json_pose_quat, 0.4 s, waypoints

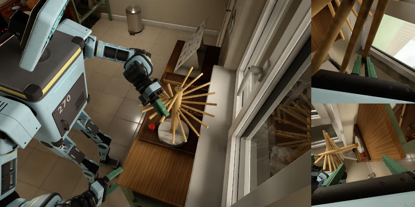R 404 -249 958, 42 83 -37, -17 -33 -93, 110. L 551 -25 1191, 74 -49 -46, 50 -8 87, 12. Base. Camera 641 -460 1815, -17 60 -78, 96 27 -1
{"right": {"position": [0.404, -0.249, 0.958], "rotation": [0.544, -0.805, 0.193, -0.133], "gripper": 0.110}, "left": {"position": [0.551, -0.025, 1.191], "rotation": [0.479, 0.707, 0.482, 0.194], "gripper": 0.012}, "base": [0.000, 0.000, 0.000]}

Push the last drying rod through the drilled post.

{"right": {"position": [0.405, -0.249, 0.958]}, "left": {"position": [0.551, -0.025, 1.192], "rotation": [0.477, 0.708, 0.484, 0.194], "gripper": 0.027}}
